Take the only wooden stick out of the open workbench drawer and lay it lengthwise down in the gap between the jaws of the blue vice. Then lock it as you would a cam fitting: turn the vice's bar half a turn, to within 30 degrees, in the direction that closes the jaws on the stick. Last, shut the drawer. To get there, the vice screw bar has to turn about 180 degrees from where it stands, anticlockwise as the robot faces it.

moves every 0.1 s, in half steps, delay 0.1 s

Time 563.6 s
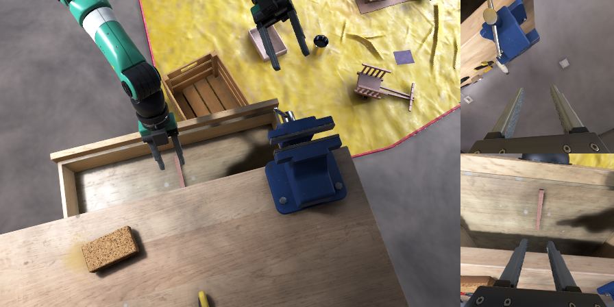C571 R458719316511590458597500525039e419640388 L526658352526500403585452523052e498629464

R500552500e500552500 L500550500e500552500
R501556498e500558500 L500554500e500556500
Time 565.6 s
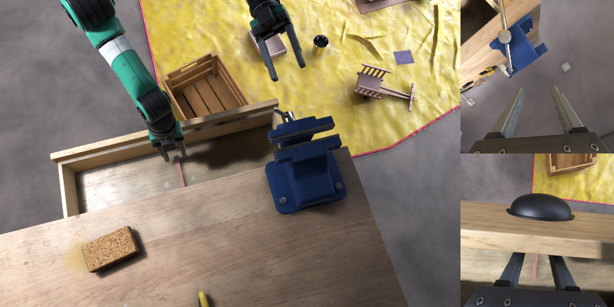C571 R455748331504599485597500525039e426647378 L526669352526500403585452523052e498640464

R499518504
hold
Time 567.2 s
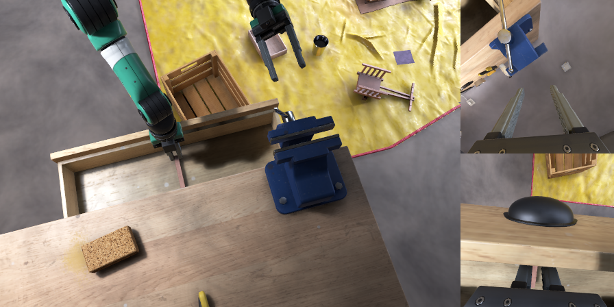C571 R455749332504599485596500527012e426647377 L526669352526500403585452523052e498640464

R499478496494460500500
R502482494492454499500
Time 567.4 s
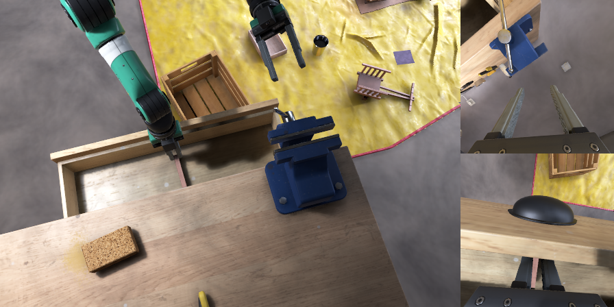C571 R455747331506599484593501537012e424648380 L526669352526500403585452523052e498640464

R502484494492450499500
R503486492491450501500
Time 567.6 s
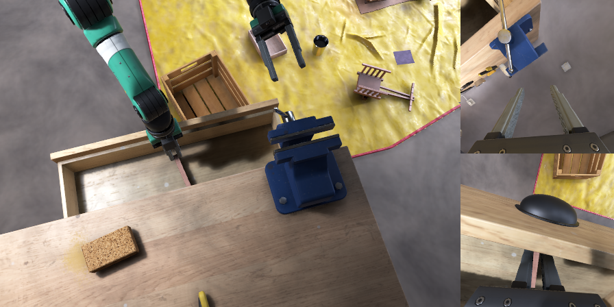C571 R455746331508598483587501549012e423648382 L526669352526500403585452523052e498640464

R503484492489448501500
R503484492489448503500
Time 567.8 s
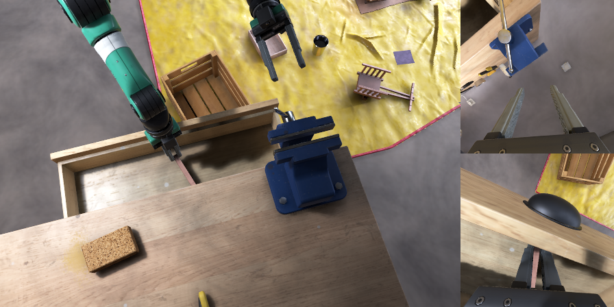C571 R455744330510598482580503560012e422649383 L526669352526500403585452523052e498640464

R501482492487448502500
R503480491487450502500
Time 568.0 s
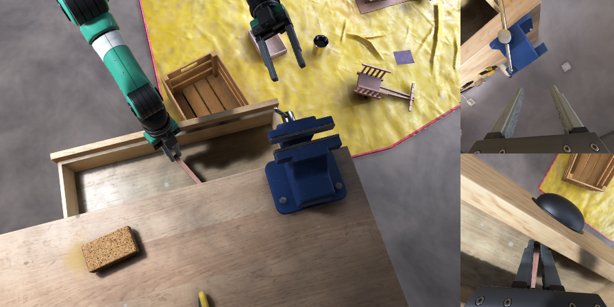C571 R456743330512597480570506571012e420649384 L526669352526500403585452523052e498640464

R506478489484450503500
R508474488482452504500
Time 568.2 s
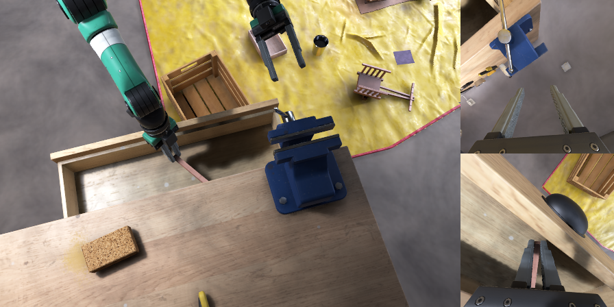C571 R456741329515597478560509580012e419650386 L526669352526500403585452523052e498640464

R511470485479452506500
R515464480477452505500
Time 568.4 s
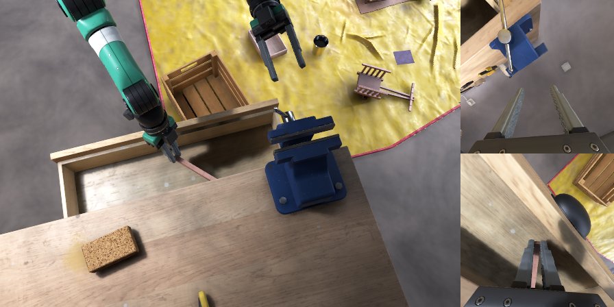C571 R457739328516596475548514586012e418650388 L526669352526500403585452523052e498640464

R518460477477454507500
R523456474474454508500
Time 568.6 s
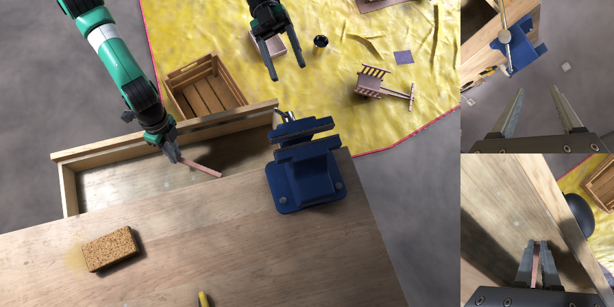C571 R458736326518594472537520591012e417651389 L526669352526500403585452523052e498640464

R527450471472456508500
R532444468470458509500
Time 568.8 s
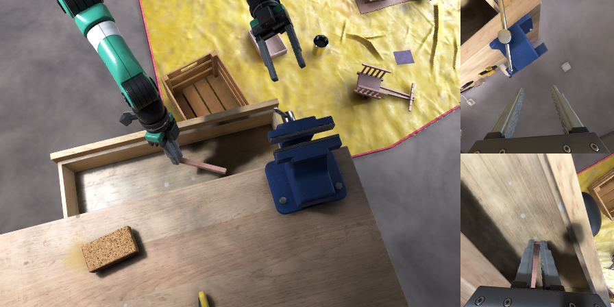C571 R460732324520592467524528593012e417651390 L526669352526500403585452523052e498640464

R536436468468460508500
R540430467465462510500
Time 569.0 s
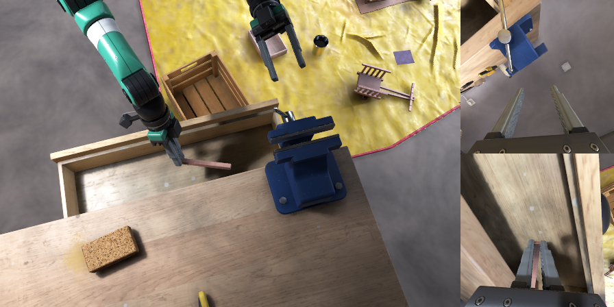C571 R463728322522590462513536592012e416651391 L526669352526500403585452523052e498640464

R542426468463462509500
R543424472463464509500
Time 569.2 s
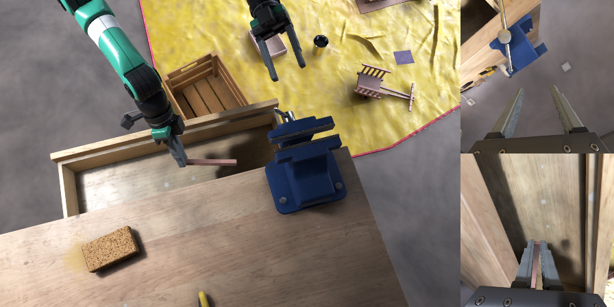C571 R466722319524586455503545589012e416651392 L526669352526500403585452523052e498640464

R540426475465466510500
R539428479468470508500
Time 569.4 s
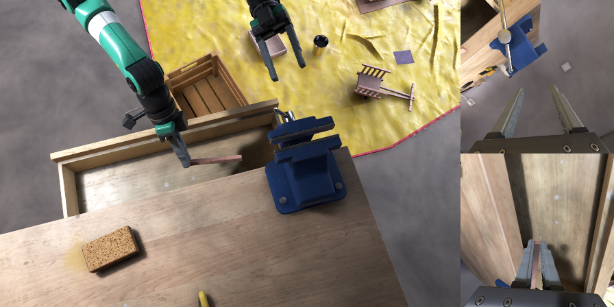C571 R469716317526582450493554584012e415651393 L526669352526500403585452523052e498640464

R531440483473476506500
R523452487477482505500
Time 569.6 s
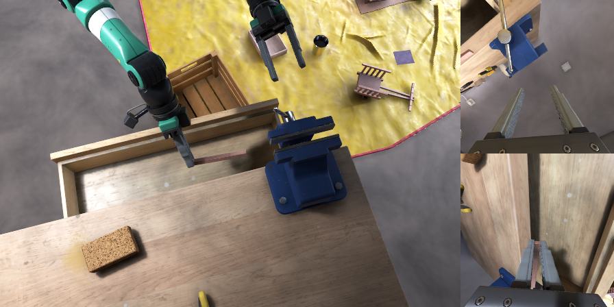C571 R472710315528579445486560579012e415651394 L526669352526500403585452523052e498640464

R515470492486488504500
hold
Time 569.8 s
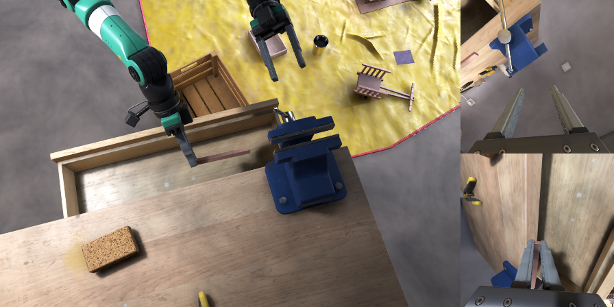C571 R474707315530576442482564575012e415651395 L526669352526500403585452523052e498640464

hold
hold
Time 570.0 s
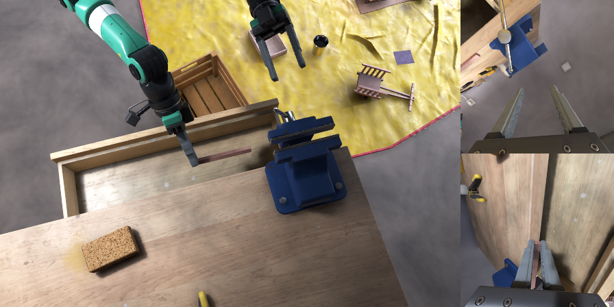C571 R474707314530576442481564574012e415651395 L526669352526500403585452523052e498640464

hold
R500498500
R500490500e499490502 L500490500e500490500
R500474500e499472502 L500474500e500472500
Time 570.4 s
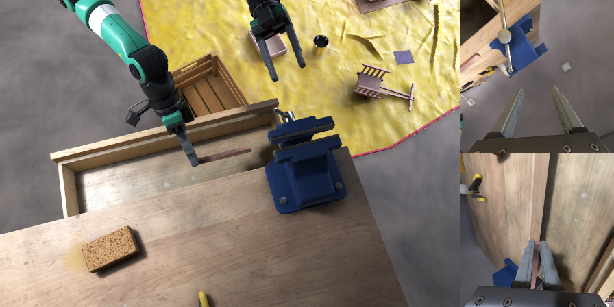C571 R474707314530576442481564574012e415651395 L526669352526500403585452523052e498640464

R500454500e499456502 L500454500e500456500
R500440500e499446502 L500440500e499444502
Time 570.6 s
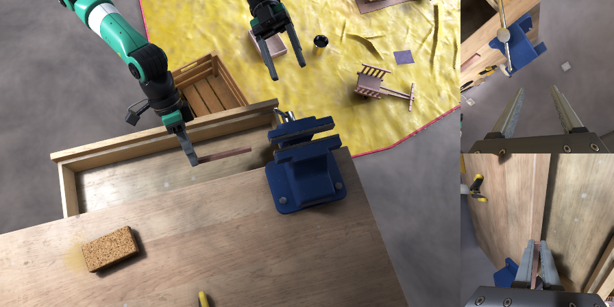C571 R474704314530576442481564574012e415648395 L526666352526500403585452523052e498637464

R500434500e497444501 L500434500e499440504
R500438500e499444502 L500438500e499442502
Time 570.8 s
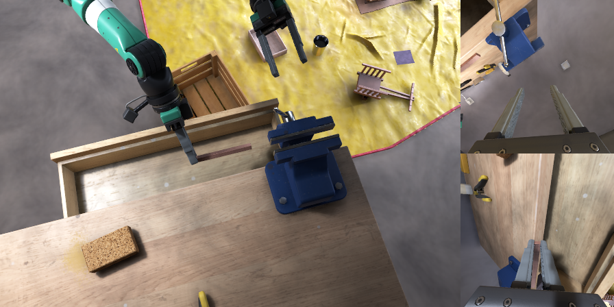C571 R474699314530576442481564574012e415644395 L526661352526500403585452523052e498632464

R500450500e500444500 L500450500e501446498
Re500458500 L500468500e501460496
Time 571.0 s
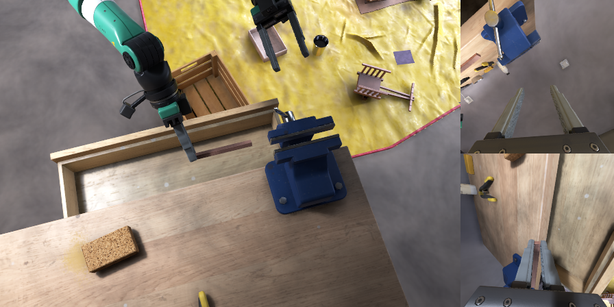C571 R474694314530576442481564574012e415639395 L526656352526500403585452523052e498627464

hold
hold
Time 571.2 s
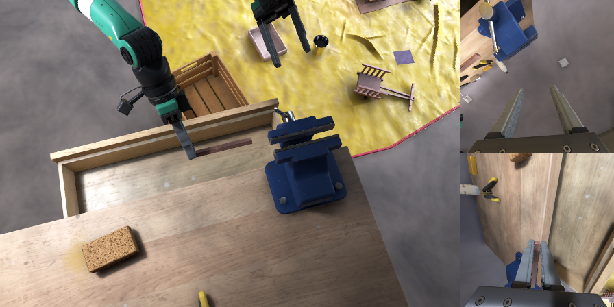C571 R474692314530576442481564574012e415636395 L526654352526500403585452523052e498625464

hold
hold
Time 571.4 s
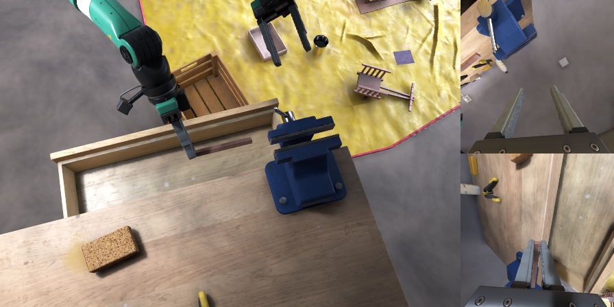C571 R474692314530576442481564574012e415636395 L526654352526500403585452523052e498625464

R515500486
R533502471502500501500
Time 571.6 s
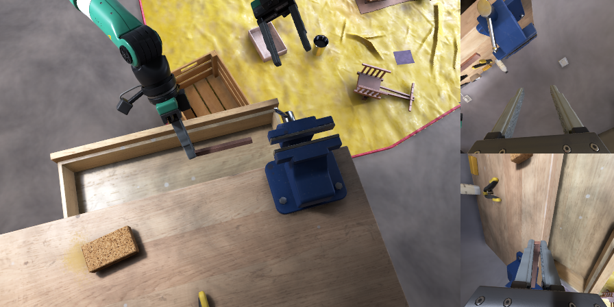C571 R474692314530576442481564574012e415636394 L526654352526500403585452523052e498625464

R559502456504498501500
R578500454506498502500
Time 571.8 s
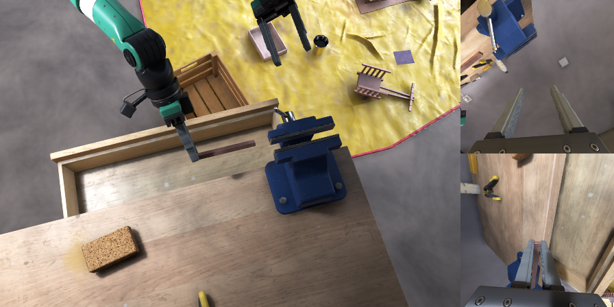C571 R478692311530576443480564574012e419635390 L526654352526500403585452523052e498625464

R592500471508498503500
R599500495508500501500 L500500500
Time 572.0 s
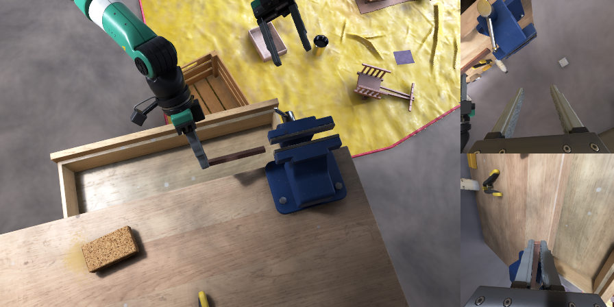C571 R485692308530577444479562575012e425634385 L526654352526500403585452523052e498625464

R601502513508500501500
R602502523506500500500
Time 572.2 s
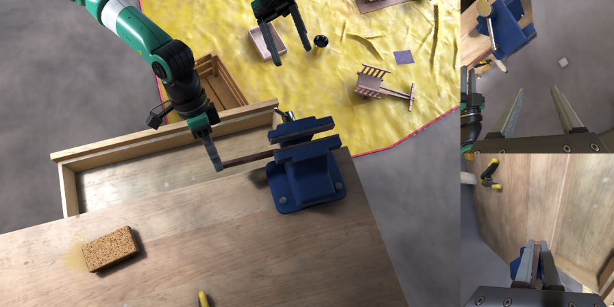C571 R493693308529579446479561577012e430632382 L526654352526500403585452523052e498625464

R603502526509500503500
R602502528516500503500
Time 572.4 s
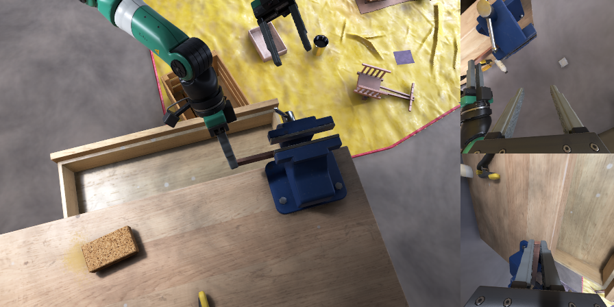C571 R501693310529580447479559578012e436629379 L526654352526500403585452523052e498625464

R588504527520500504500
R570506523523498506500
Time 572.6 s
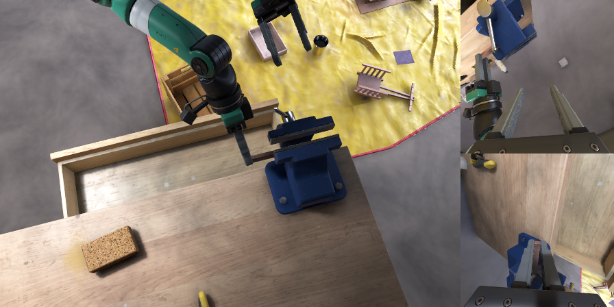C571 R509693312528583451479555581012e444625376 L526654352526500403585452523052e498625464

R547508518523498506500
R532508513523500506500
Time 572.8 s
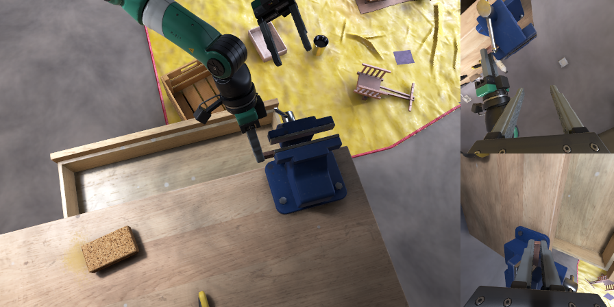C571 R513694314527586456477550584012e449621373 L526654352526500403585452523052e498625464

R518508508523500506500
R511508506522500505500
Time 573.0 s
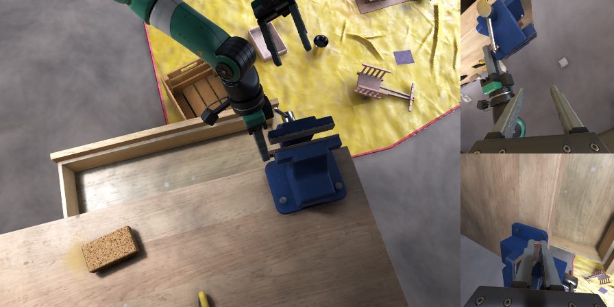C571 R515695315525589462477544587012e453617370 L526654352526500403585452523052e498625464

R506506502516500503500
R503504503511500504520
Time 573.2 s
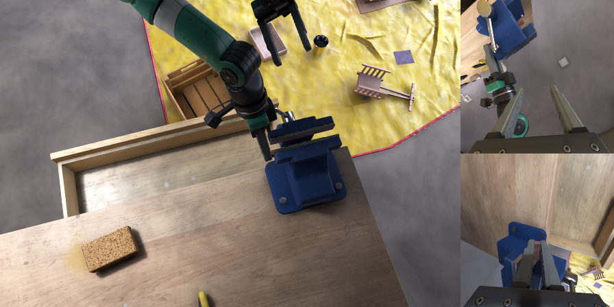C571 R516695315524591466476539589012e456613367 L526654352526500403585452523052e498625464

R501504503506500502500 L500500500501500498500
hold
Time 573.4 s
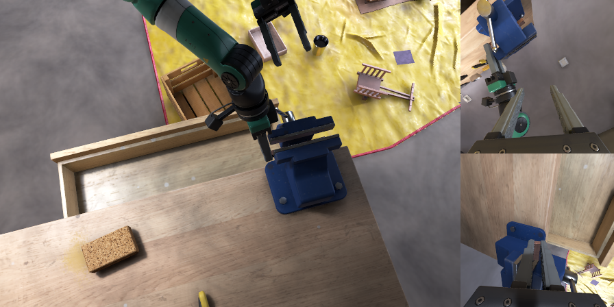C571 R516695315524592468476537590017e457611366 L526654352526500403585452523052e498625464

hold
hold
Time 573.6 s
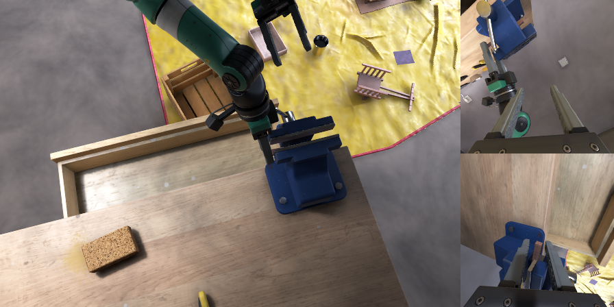C571 R516696315524592469476537590032e457611366 L526654352526500403585452523052e498625464

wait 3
R494500498498500499500
R489500496494500498500
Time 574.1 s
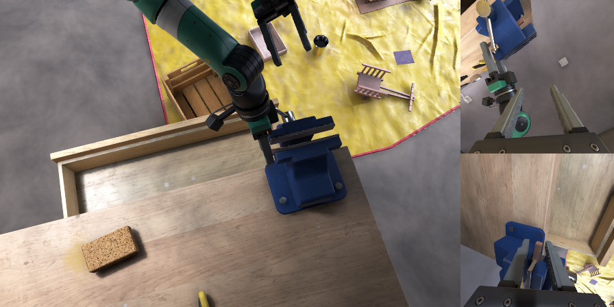C571 R516696315524592469476537590032e457611366 L526654352526500403585452523052e498625464

R474500496486500497500
R460500493478500495500
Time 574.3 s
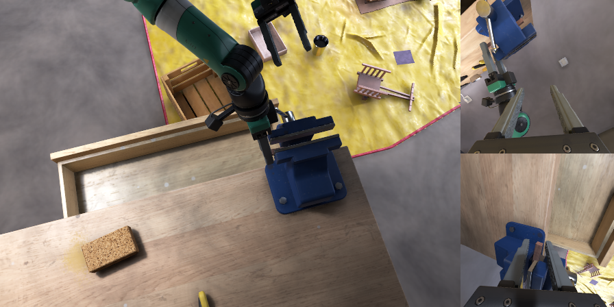C571 R515696315524591467476538589032e454614368 L526654352526500403585452523052e498625464

R437502492475506492500
R420506492475512487496
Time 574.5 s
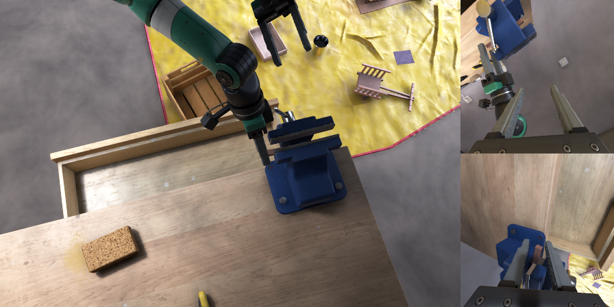C571 R512696314525589462476544587032e448621372 L526654352526500403585452522052e498625464

R404516496484522486500
R398526502493532483494
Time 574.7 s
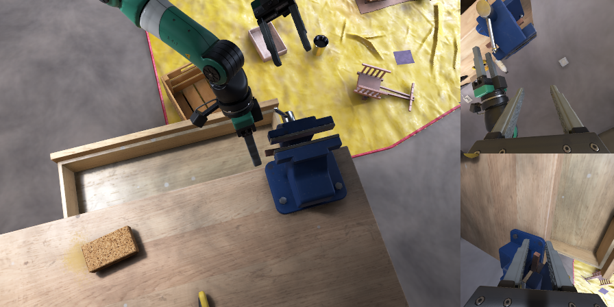C571 R506696314527585456481550585030e441627377 L526654352526500403585452522052e498625464

R394532509503540480500
R394534515507542479497
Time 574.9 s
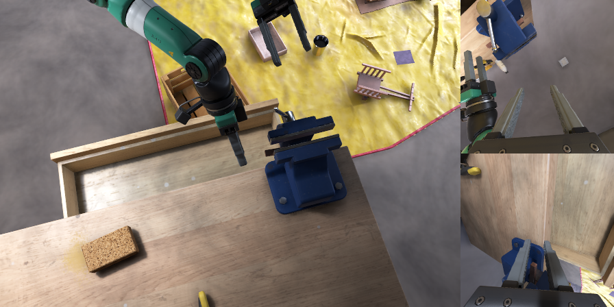C571 R498698314527584452491552585026e434630381 L526654352526500403585452522052e498625464

R394532520509544478500
R397528525509544480497
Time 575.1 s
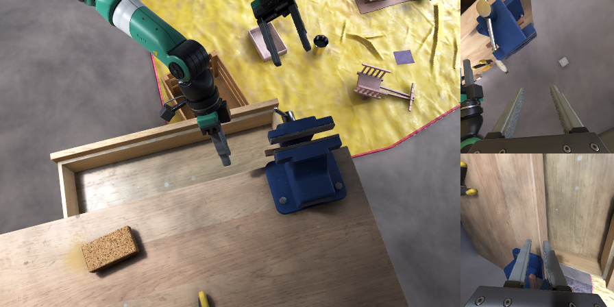C571 R489701315526583451504550587023e427633384 L526654352526500403585452522052e498625464

R398524527511544480500
R399520532511544480497
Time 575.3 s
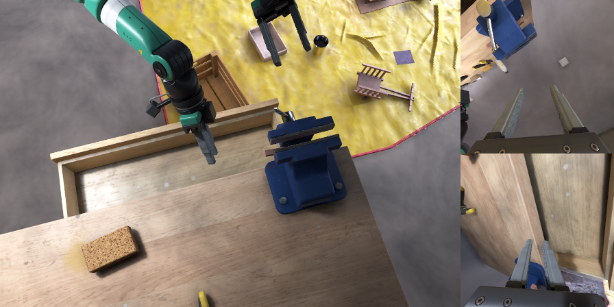C571 R481703317525583450517547587020e422635388 L526654352526500403585452522052e498625464

R400516534509544478500
R403512539509544478500
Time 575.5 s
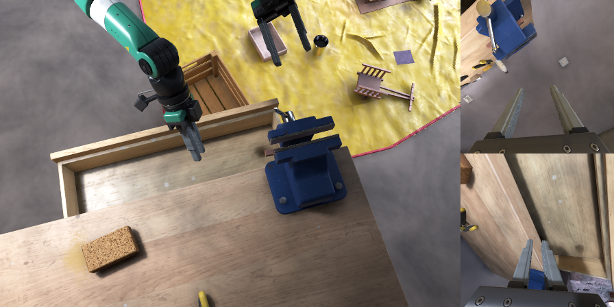C571 R473705319524583450530543585017e416636393 L526654352526500403585452522052e498625464

R406506542509544478500
R409502546509544478495
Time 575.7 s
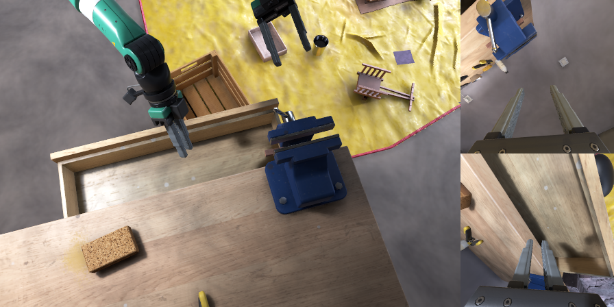C571 R465706322523583449543538582017e411636398 L526654352526500403585452522052e498625464

R410496548507544479500
R412494551507546479500
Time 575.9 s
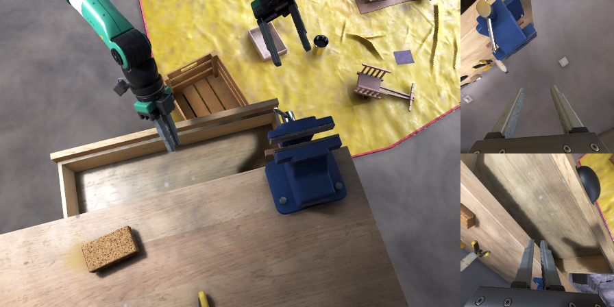C571 R458706326522583449555533577012e407636404 L526654352526500403585452522052e498625464

R415488554507544479500
R420484556508544477496
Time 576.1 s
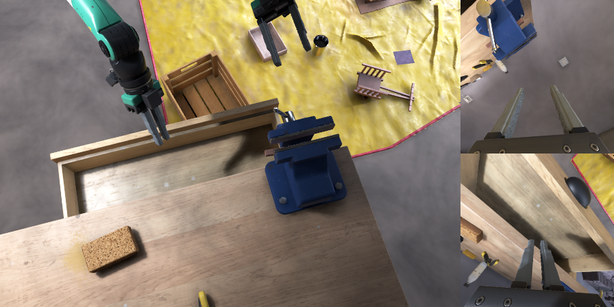C571 R451705330520583448566528570012e403635410 L526654352526500403585452522052e498625464

R424480557508544477500
R428476558508544477500
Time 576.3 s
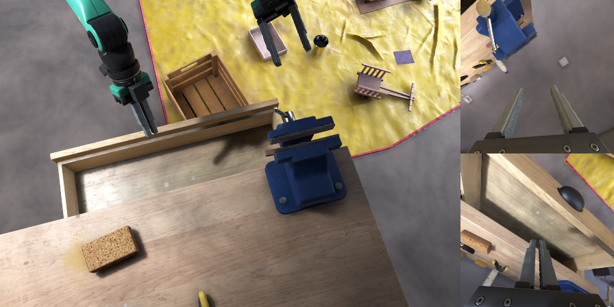C571 R444704334519583448575522562006e399633416 L526654352526500403585452522052e498625464

R430472559505544478500
R434468560505544478494
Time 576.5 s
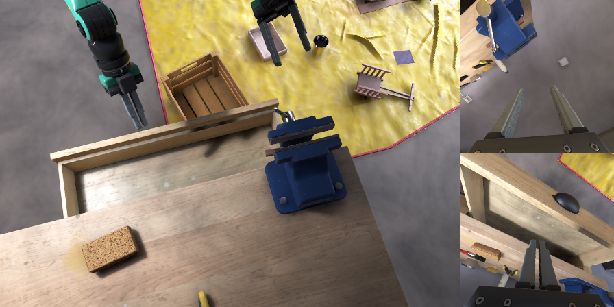C571 R439702339518583447583516553006e396631422 L526654352526500403585452522052e498625464

R441468556505542478500
R449468551504538480500
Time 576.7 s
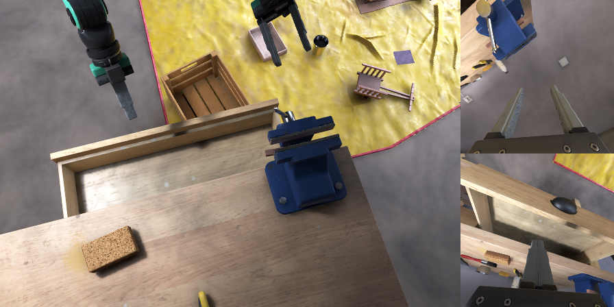C571 R433699344517583446590510543000e394628428 L526654352526500403585452522052e498625464

R461472542503530484500
R470478532504522489500
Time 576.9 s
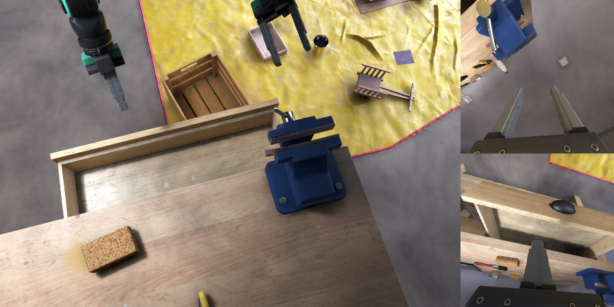C571 R429697348516583446594504533000e393626433 L526654352526500403585452523052e498625464

R483486520503514492500
hold
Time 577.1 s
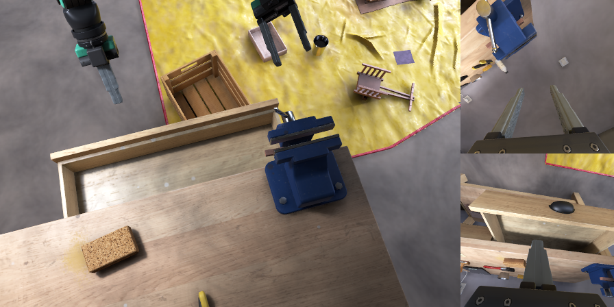C571 R427695350515583446596501528000e393624436 L526654352526500403585452523052e498625464

R497496503
hold
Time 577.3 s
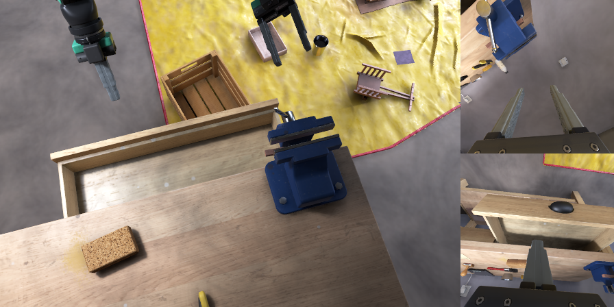C571 R427694351515583446597500526000e393624436 L526654352526500403585452523052e498625464

hold
hold
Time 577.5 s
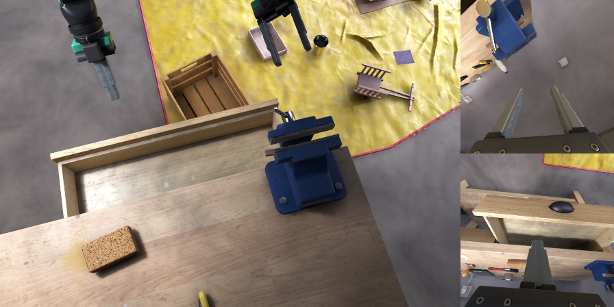C571 R427694351515583446597500526000e393624437 L526654352526500403585452523052e498625464

L500502500
R500506500e496506499 L500506500e502506501
R500516500e496516499 L500516500e502516501
R500530500e496530499 L500530500e502530501
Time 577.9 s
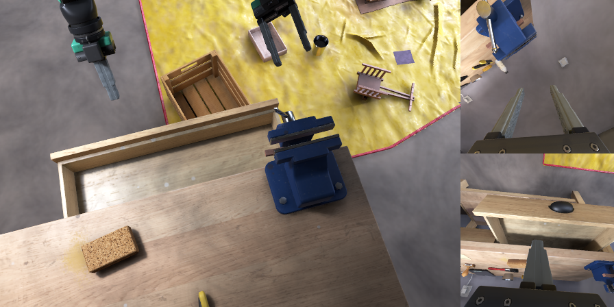C571 R427695351515583446597500526000e392624436 L526654352526500403585452523052e498625464

R500544500e498544499 L500544500e500544500
R500558500e499554497 L500558500e501554498
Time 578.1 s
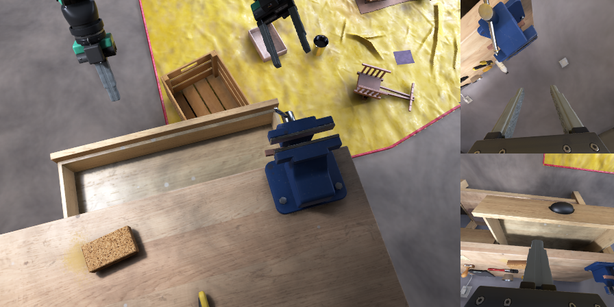C571 R427697351515583446597500526000e392627436 L526657352526500403585452523052e498628464

R500568500e501558496 L500566500e501560496
R500568500e501560496 L500568500e501560496
